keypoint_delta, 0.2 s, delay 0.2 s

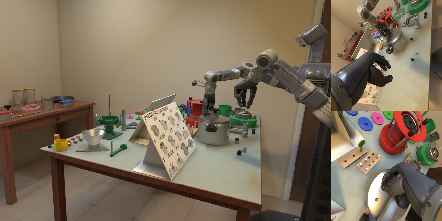R 273 318 1442, -6 94 -33, 15 34 93, 7, tips 16 33 124, 24 53 125, 7 58 126, -10 42 57, -22 42 51. L 379 181 1038, -1 100 0, 32 0 -95, 21, tips 15 -29 124, 24 -65 125, 6 -65 126, -10 -40 66, -22 -39 60. Base. Camera 493, 1 21 98, 100 -4 0

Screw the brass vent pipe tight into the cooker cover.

R503499500496504507496499493t502517494i498493498m499486493r500501499l500500500 L500500500502500496499500504t500500500i500500500m500500500r500500500l500500500 B500500500
